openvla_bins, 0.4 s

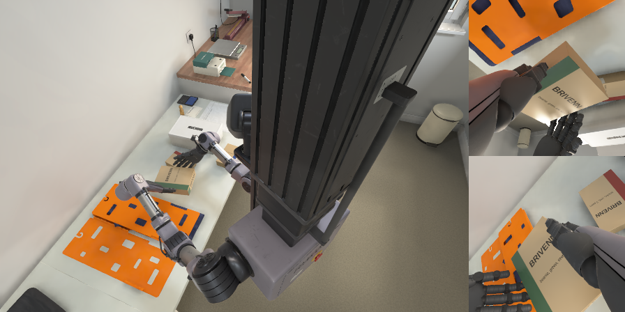R -271 71 1324, -46 83 -30, -54 0 84, 29, tips 55 104 74, 30 143 97, 5 153 102, -20 145 97, -45 123 84. L -356 88 1281, 34 -67 66, -36 -74 -57, 30, tips 55 -104 74, 30 -144 95, 5 -155 101, -20 -145 97, -44 -123 85. Base. Camera 1259, -4 -64 -76

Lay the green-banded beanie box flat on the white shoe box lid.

99 110 117 136 128 124 74 128 128 128 128 128 128 128 128 128 128 128 128 128 128 128 102 107 115 128 123 123 73 128 128 128 128 129 131 128 129 129 128 128 128 128 128 128 128 128 128
